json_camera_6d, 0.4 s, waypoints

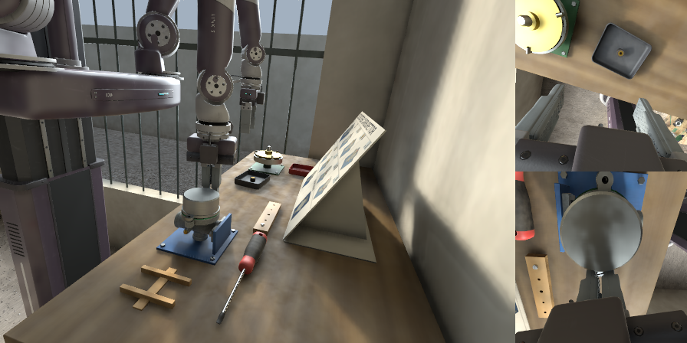R -102 45 580, -8 94 32, -100 -9 0, 8. L -32 -148 883, -8 94 32, -13 31 -94, 90. Base. Camera 325, 9 -94 -32
{"right": {"position": [-0.102, 0.045, 0.580], "rotation": [-0.032, 0.318, -0.948, -0.996, -0.091, 0.003], "gripper": 0.008}, "left": {"position": [-0.032, -0.148, 0.883], "rotation": [0.988, 0.120, -0.102, -0.135, 0.306, -0.942], "gripper": 0.090}, "base": [0.000, 0.000, 0.000]}

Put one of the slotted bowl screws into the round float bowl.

{"right": {"position": [-0.099, 0.046, 0.580], "rotation": [-0.266, 0.292, -0.919, -0.961, -0.159, 0.228], "gripper": 0.000}, "left": {"position": [-0.032, -0.148, 0.883], "rotation": [0.988, 0.120, -0.102, -0.135, 0.306, -0.943], "gripper": 0.090}, "base": [0.000, 0.000, 0.000]}
